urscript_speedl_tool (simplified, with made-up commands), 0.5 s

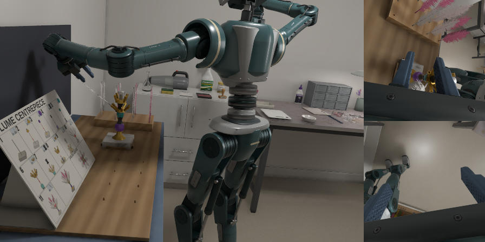R 416 46 1849, 0 100 0, 75 0 67, 110. L -371 254 1295, 39 64 66, 84 -54 3, 32. Base. Camera 548, 3 30 95, 99 -11 0

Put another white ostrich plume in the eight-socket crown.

right: speedl(in_tool([0.000, 0.000, 0.000, 0.00, 0.00, 0.00]), a=5)
right: rq_move(0)
left: speedl(in_tool([0.092, 0.059, 0.062, 0.13, -0.30, 1.25]), a=5)
left: rq_move(181)
set_base([0.000, 0.000, 0.000])
